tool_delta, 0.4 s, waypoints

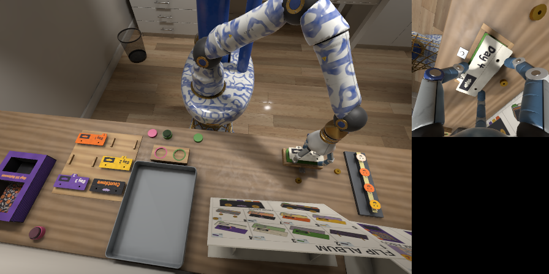R 378 688 289, -2 100 0, -12 0 -99, 79, tips 0 -33 147, 46 29 146, -46 29 146. Base. Camera 746, -2 88 48, 100 2 0

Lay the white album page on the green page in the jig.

R500500502501501499485t500506498i502498500m500497500 B500500500
